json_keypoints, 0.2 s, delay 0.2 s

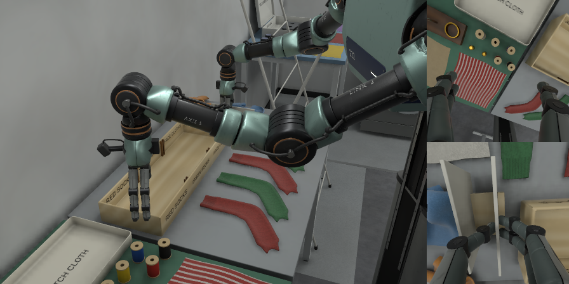R 374 -631 86, 0 0 -100, 39 92 0, 0, tips 0 -9 145, 12 7 146, -12 7 146. L 613 96 252, 0 0 -100, 0 -100 0, 126, tips 0 75 145, 12 -74 147, -12 -74 147. Base. Camera 487 840 800, -3 -87 -50, -100 4 -1
{"right": {"points": [373.9, -631.5, 206.1, 370.0, -640.4, 86.1, 377.9, -622.0, 86.1], "thumb": [0.0, -9.0, 144.7], "index": [11.5, 7.0, 145.9], "middle": [-11.5, 7.0, 145.9]}, "left": {"points": [613.7, 96.3, 372.5, 613.5, 23.4, 252.3, 613.4, 169.5, 252.6], "thumb": [0.0, 75.2, 145.4], "index": [11.5, -74.1, 146.5], "middle": [-11.5, -74.1, 146.5]}, "base": [0.0, 0.0, 0.000]}

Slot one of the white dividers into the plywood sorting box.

{"right": {"points": [372.9, -631.8, 228.4, 368.9, -640.7, 108.4, 376.8, -622.3, 108.4], "thumb": [0.0, 13.6, 132.0], "index": [11.5, -10.8, 137.1], "middle": [-11.5, -9.7, 137.3]}, "left": {"points": [613.6, 96.3, 372.5, 613.3, 23.4, 252.5, 613.2, 169.5, 252.6]}, "base": [0.1, 0.0, 0.000]}
